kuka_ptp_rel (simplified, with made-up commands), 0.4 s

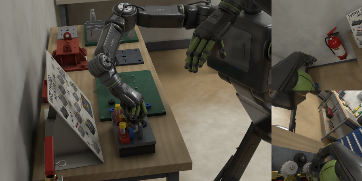R joints 98 27 -111 76 -41 75 84, 466 -86 968, 2 0 -100, -67 74 -1, 18, tips 15 31 124, 24 62 125, 6 64 125, -11 43 57, -22 42 52. L joints 128 54 -80 113 95 -100 60, 403 211 1278, 0 0 -100, -100 0 0, 96, tips 15 12 123, 21 -106 124, 4 -106 125, -13 -107 122, -28 -104 102. Torso joints 447. Base. Camera 1109 1028 1766, -45 -76 -47, -85 53 -4

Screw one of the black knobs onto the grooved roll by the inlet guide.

R: PTP_REL {A1 10.77, A2 8.92, A3 -12.88, A4 21.50, A5 -9.39, A6 -35.56, A7 45.56}
R: GRIP(2.6)
R: SET_thumb({thumb_x 0.0, thumb_y -1.1, thumb_z 0.1})
R: SET_middle({middle_x 0.1, middle_y 1.3, middle_z 1.0})
L: PTP_REL {A1 -0.05, A2 -0.03, A3 -0.04, A4 -0.08, A5 -0.05, A6 0.04, A7 -0.05}
